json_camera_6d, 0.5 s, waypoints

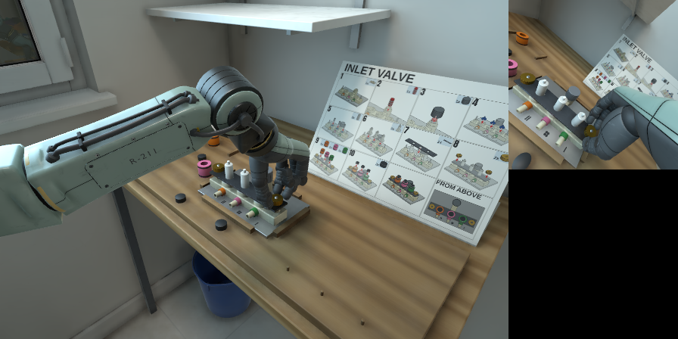R 41 49 611, 4 85 53, 65 -42 63, 26, tips 19 33 149, 31 78 150, 8 78 149, -13 49 74. Base. Camera 448, -2 -86 -52
{"arm": {"position": [0.041, 0.049, 0.611], "rotation": [-0.763, -0.314, 0.565, 0.646, -0.424, 0.635], "gripper": 0.026, "thumb": [0.019, 0.033, 0.149], "index": [0.031, 0.078, 0.150], "middle": [0.008, 0.078, 0.149], "ring": [-0.013, 0.049, 0.074]}, "base": [0.000, 0.000, 0.000]}

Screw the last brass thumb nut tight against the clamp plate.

{"arm": {"position": [0.042, 0.050, 0.611], "rotation": [-0.978, -0.090, 0.186, 0.205, -0.525, 0.826], "gripper": 0.018, "thumb": [0.020, 0.035, 0.149], "index": [0.031, 0.074, 0.150], "middle": [0.008, 0.074, 0.149], "ring": [-0.013, 0.048, 0.079]}, "base": [0.000, 0.000, 0.000]}
